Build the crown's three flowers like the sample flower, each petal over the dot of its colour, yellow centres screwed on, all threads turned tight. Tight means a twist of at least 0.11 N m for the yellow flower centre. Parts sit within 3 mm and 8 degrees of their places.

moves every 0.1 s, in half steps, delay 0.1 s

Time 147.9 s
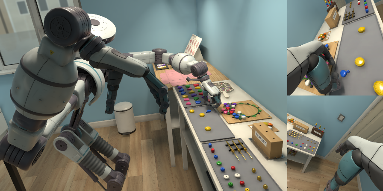C522 R486563386500600500599500485119t521486652i530630654m506630655e390594404 L584665577501600501447500585013t524466634i526418635m509446593e516603698

hold
hold
hold
hold
L496506499
L494512499500498500500
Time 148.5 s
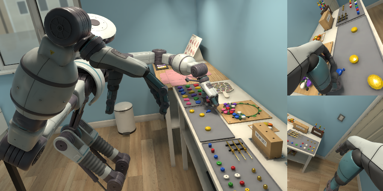C522 R486563386500600500599500485119t521486652i530630654m506630655e390594404 L582667577500600500453500588013t524466634i526418635m509446593e516604699

L494520501e497502504
L498522502500498500500t500498500i500502500
L500518500t500495500i500505500
L500512498
L500506500i501505500
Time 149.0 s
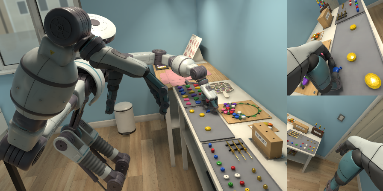C522 R486563386500600500599500485119t521486652i530630654m506630655e390594404 L581671577500600500451500587010t524464634i526420635m509446593e515605699

L500502500t500498500i501505500
Li501505500
Lt500501499i500502499
Lt501497497i501504497m500500497
Lt501494496i501505496m500501496
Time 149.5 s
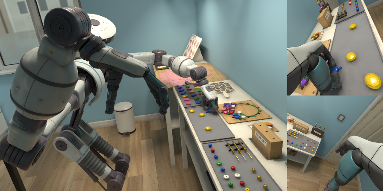C522 R485563386500600500599500485119t521486652i530630654m506630655e390594404 L581672577500600500451500587006t524462634i527425636m509446593e515605699

hold
Lt501492497i501507497m500500496
Lm500500496
Lm500500496
Lm500500496
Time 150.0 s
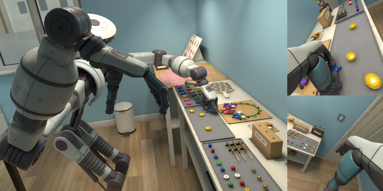C522 R486563386500600500599500485119t521486652i530630654m506630655e390594404 L581672577500600500451500587006t524462633i527425635m509446587e515605699

L500490500
L502480498m500500496
L518468489500504500500
L535464476500510500500
L559462461500516500500m500499498
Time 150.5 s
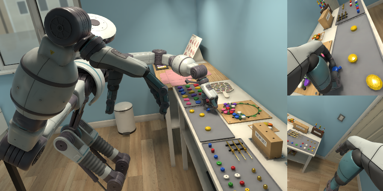C522 R485563386500600500599500485119t521486652i530630654m506630655e390594404 L583668576500600500452500588006t524462633i527425635m509446581e516604698

L576468448500520500500e549490426
L589478440500522500500e555494407
L592492439500524500500e554506395
L592500439500524500500e549514385
L592504439500524498500e545512378
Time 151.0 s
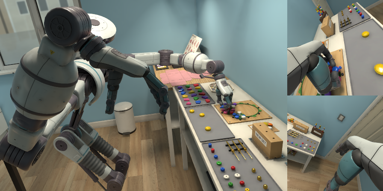C522 R486563386500600500599500485119t521486652i530630654m506630655e390594404 L603661563499600500469500595007t524462633i527425635m509445579e529603678

L585506444500522498500
L575508450500520498500
L558516463500516498500
L540522473500510498500
L521522488
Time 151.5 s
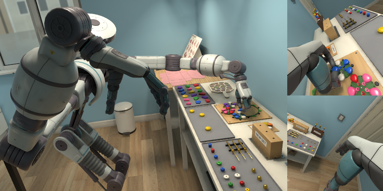C522 R486563386500600500599500485119t521486652i530630654m506630655e390594404 L623663549499600500489500599007t524462633i527425635m509445579e538606646

L507514497
L502508502
L500504502500500498500
L500502500
hold
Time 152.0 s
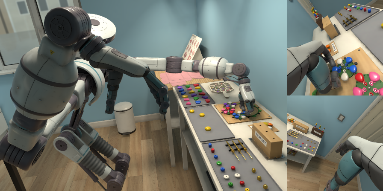C522 R486563386500600500599500485119t521486652i530630654m506630655e390594404 L626666548500600500490500600007t524462633i527425635m509445579e538608641

hold
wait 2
L502504500
L502506500
hold
hold
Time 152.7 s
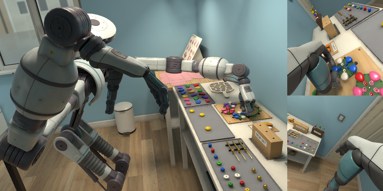C522 R486563386500600500599500485119t521486652i530630654m506630655e390594404 L626667548500600500490500600007t524462633i527425635m509445579e538608641

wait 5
L500502500
L500504500
L500506500
L500508500
hold
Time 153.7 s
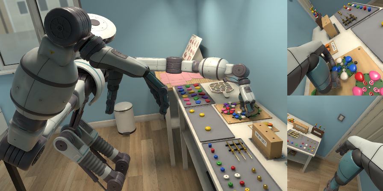C522 R486563386500600500599500485119t521486652i530630654m506630655e390594404 L626668548500600500490500600007t524462633i527425635m509445579e538609641

hold
hold
hold
hold
L500502500
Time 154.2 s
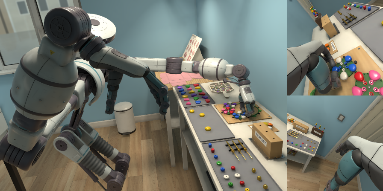C522 R486563386500600500599500485119t521486652i530630654m506630655e390594404 L626669548500600500490500600007t524462633i527425635m509445579e538609641

L500504500t501494498i501506498m500499500
L500504500t500498499i500502499
L500504500t500501500i500499500m500501500
Lm500501500
Lt500501500i500498500
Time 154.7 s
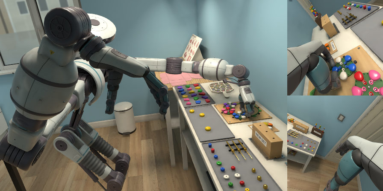C522 R485563386500600500599500485119t521486652i530630654m506630655e390594404 L626669548500600500490500600007t524463633i527425635m509445579e538610641

Lt500502500
Lt500504500i499495501
Lt500503500i499494501
Lt500501500i499494501
Lm500500504
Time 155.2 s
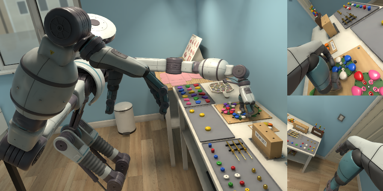C522 R485563386500600500599500485119t521486652i530630654m506630655e390594404 L626670548500600500490500600013t524466633i526420635m509446579e538610641

Lt500499500i500499500m500500507
L500496500m500500507
L500488500m500500507
L498478500500496500500t500502500i499498500m500500505e502482513
L483468495500486500500t500504500i499496500m500500504
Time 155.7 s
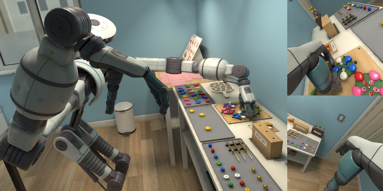C522 R486563386500600500599500485119t521486652i530630654m506630655e390594404 L626668548500600500490500599013t524466633i526418636m509446588e538609641

L464464489500472500500m500500503
L445470481500460500500
L433480478500452500500m500500502
L427488475498450500500e489462565
L429492476498450500500e490474549
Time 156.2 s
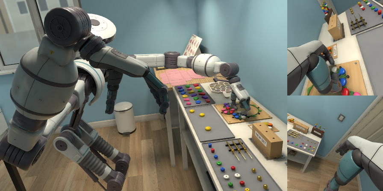C522 R485563386500600500599500485119t521486652i530630654m506630655e390594404 L614661544500600501459499591019t524469633i525414636m509446592e537603655

L429496476498450500500e494486529
L427500475500448502500
L426498473500444500500
L422500472500440500500
L414498469500436500500
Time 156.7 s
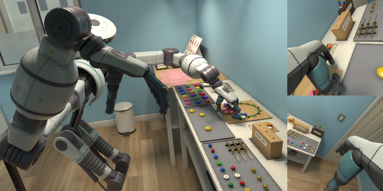C522 R486563386500600500599500485119t521486652i530630654m506630655e390594404 L594661537500600500421500562019t524469633i525414636m509446593e535598663

L407498467500430500500e513506447
L407506465500430500500e516510430
L411516468502434500500e515518417
L425528475504446501500e511524423
L447526481504460501500
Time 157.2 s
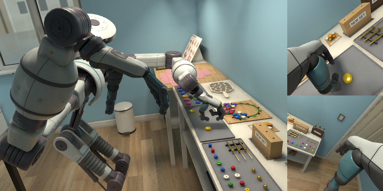C522 R485563386500600500599500485119t521486652i530630654m506630655e390594404 L571662529500600498400500507019t524469633i525414636m509446593e538601650

L467522489504476503500
L487510495
L496504499502498500500
hold
hold
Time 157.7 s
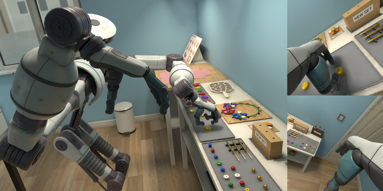C522 R486563386500600500599500485119t521486652i530630654m506630655e390594404 L565666527500600499400500492019t524469633i525414636m509446593e539605641

hold
L501506496
L502514492
L502524492
L501528496t500498500i500502499
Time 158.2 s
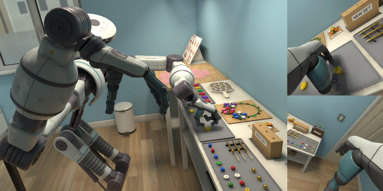C522 R486563386500600500599500485119t521486652i530630654m506630655e390594404 L565668526500600500400500492019t524469633i525414636m509446593e539606640

L500524500t500495500i501506500
L500514502
L500506500i500505500
Lt500502500i500501500
Lt500500499i500503498m500500499
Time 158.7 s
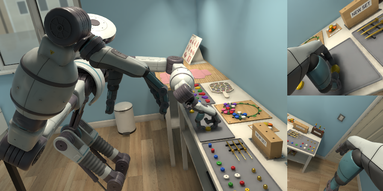C522 R485563386500600500599500485119t521486652i530630654m506630655e390594404 L565672526500600500400500492013t524466633i526419636m509446593e538609640

Lm500500497
Lt501497499i501503499m500501496
Lm500500496
Lm500500496
L500502500
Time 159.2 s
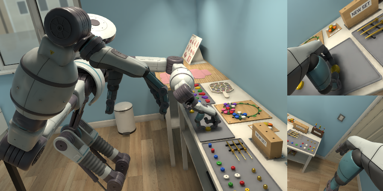C522 R485563386500600500599500485119t521486652i530630654m506630655e390594404 L565672526500600500400500492012t524466633i526420635m509446588e538609640

Li500504499
hold
L500500500
L500492500
L504482503502498502500e502484498
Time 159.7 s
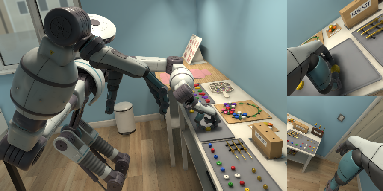C522 R486563386500600500599500485119t521486652i530630654m506630655e390594404 L565672526500600500400500492012t525466633i526420635m509446586e538609640

L521470508500486500500t500497499i501505499m500499499e504482493
L542462516500468500500t500496499i501505498m500499498e505482487
L565462529500448500500m500500497e505488475
L588462538502432500500t499497499m500500497e505482462
L600476542502422500500t500496498m500500497e510452451
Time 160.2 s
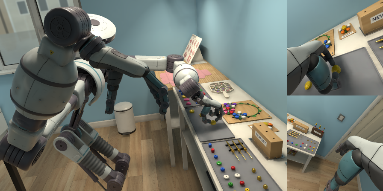C522 R485563386500600500599500485119t521486652i530630654m506630655e390594404 L576663531500600499406499465012t525466633i526421635m509445584e539605637

L606486544502418498500t500495498i501505498m500499497e512418439
L607494546502416498500i501506498m500499497e508422430
L607494546502416498500t500494497i501507497e501448423
L601500545502422498500t500493497e496486420
L590506538502430498500m500500499e492512417
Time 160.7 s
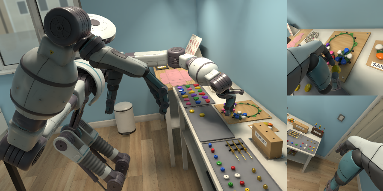C522 R485563386500600500599500485119t521486652i530630654m506630655e390594404 L603661542499600499455499411012t524466633i526421636m509444580e541591622

L567516530502446498500e490522429
L545524519502464498500e489522443
L522514511503482496500
L507506504
L500502502500500498500t500494498
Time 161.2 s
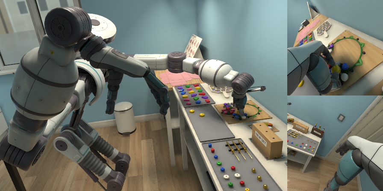C522 R486563386500600500599500485119t521486652i530630654m506630655e390594404 L616664548499600500490500401012t524466633i526421636m509444579e539595605

Lt501496498i501504498
Lt500497499m500500501
Lm500500502
Li500504499
Lt500497498
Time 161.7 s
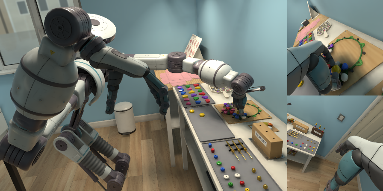C522 R486563386500600500599500485119t521486652i530630654m506630655e390594404 L616664548499600500490500401012t524466634i526421635m509444580e539595606

hold
hold
L502502500
L502504502
L500506502
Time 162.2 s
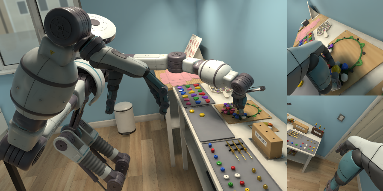C522 R486563386500600500599500485119t521486652i530630654m506630655e390594404 L616664548499600500490500401012t524465633i526421636m509444581e539595606

L500506500
L500506500
L500506500
L500506500
L500506500
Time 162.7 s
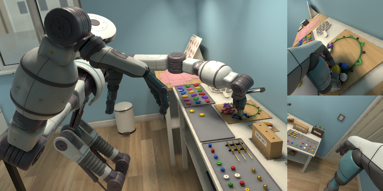C522 R486563386500600500599500485119t521486652i530630654m506630655e390594404 L616666549499600500490500401012t524465633i526421636m509444581e539596606

hold
Lm500501501
Lt500496498m500501500
Lt500495498i501505498m500500499
Li501506498m500499498
Lt500494497i501507497
Lt500493497
Lm500500499
L500502500500504500500
L500502500500526500500
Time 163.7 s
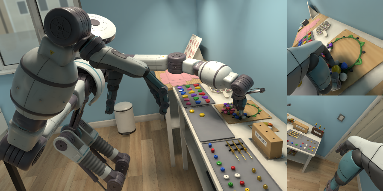C522 R485563386500600500599500485119t521486652i530630654m506630655e390594404 L616666549500600500489500401012t524466634i526421636m509444579e539596606

L502502500500554500500
L503502505498584500500e514470601
L505502505498606502500
L505502505498616502500e504466631
L503502505498618502500
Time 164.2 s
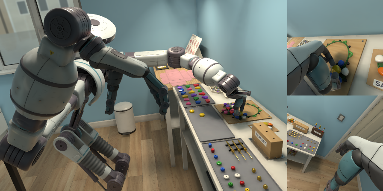C522 R485563386500600500599500485119t521486652i530630654m506630655e390594404 L617666549500600501430500429012t524465633i526421635m509444579e541591624

L504502503498618502500e489480626
L504502501498614502500
L504502499496602501500e484496591
L504502499496590501500e487488565
L504502499496582501500
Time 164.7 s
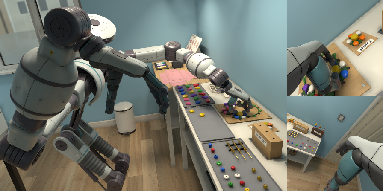C522 R485563386500600500599500485119t521486652i530630654m506630655e390594404 L618666549500600501402500520012t524465634i526421635m509444579e539586652

L504502499496572501500e494504529
L504502499496562501500
L504502499498558502500
L504502499498558502500
L504502499500558502500
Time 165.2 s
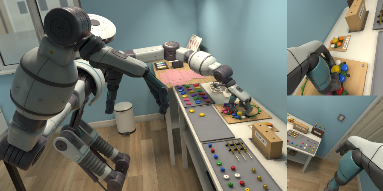C522 R485563386500600500599500485119t521486652i530630654m506630655e390594404 L618666549500600501431500572012t524466634i526421635m509444579e537587659

L503502496500558502500
L503502496498558502500e499576475
L503502496498562502500e498590459
L501502496500570502500e500592431
L501502496502578502500e506564401
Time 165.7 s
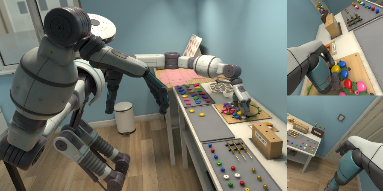C522 R485563386500600500599500485119t521486652i530630654m506630655e390594404 L619666548500600500479500598012t524466634i526421635m509444579e537603654

L499504496502580502500
L499502496500572502500
L497502495500556502500t501496498i501504499
L498500498502534500500t500499500i500501500
L498500500504510501500t500501500i500499500
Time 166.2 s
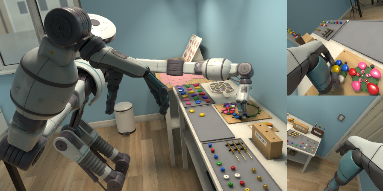C522 R486563386500600500599500485119t521486652i530630654m506630655e390594404 L619666547500600499538501592012t525466634i526421636m509444579e539610630

L500500502502490500500
L499500504502468500500t500502500i500498500
L501496504500442500500t500502500e493512595
L501494504500422500500t500504500i499495500m500501502
L499494504498420500500i499495500m500501507
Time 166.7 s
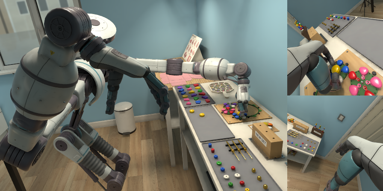C522 R486563386500600500599500485119t521486652i530630654m506630655e390594404 L619666548500600501512499599016t524468634i526419635m509444579e538611637

L497496504498424500500t500502500m500500507
L498498502498428498500m500500508e488484571
L498500502498430498500m500500507
L498498502498432498500m500501506e492490539
L498498502498432498500
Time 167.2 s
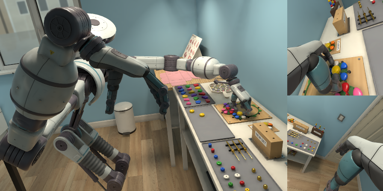C522 R486563386500600500599500485119t521486652i530630654m506630655e390594404 L619665548499600501447499585020t524470634i525414636m509445590e535609658

L498500502498432498500
L500500502500428498500
L498500500500426498500e505496483
L498500500502422498500
L496500499502412498500e512500449
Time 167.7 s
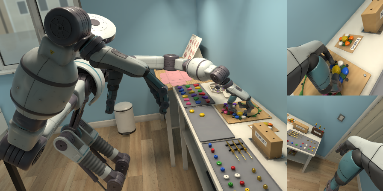C522 R486563386500600500599500485119t521486652i530630654m506630655e390594404 L618665549500600499407500536020t524470634i525414636m509446592e535608660

L496502499502402498500
L496500497502396498500m500500501e516506407
L496500497504390501500
L496500497504388501500e511506372
L495502497506390501500
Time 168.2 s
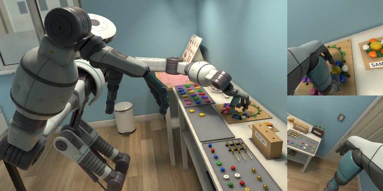C522 R486563386500600500599500485119t521486652i530630654m506630655e390594404 L617665549500600498415499448020t524470634i525414636m509446593e538610641

L495502497506408501500e501494382
L493508496506430501500t500498500i500502500e502474409
L498506500504460501500t500498499i500502499m500500499e503470445
L500506500t500496499i501504499m500500497
L500504502t500499500i500501500m499500500
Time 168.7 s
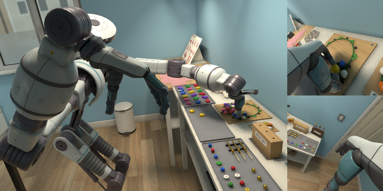C522 R486563386500600500599500485119t521486652i530630654m506630655e390594404 L617667548500600499462499407017t524469633i525416635m509446593e539608617

Lt500499500i500502500m499500500
Li500499500m500500502
Li500499500
hold
hold
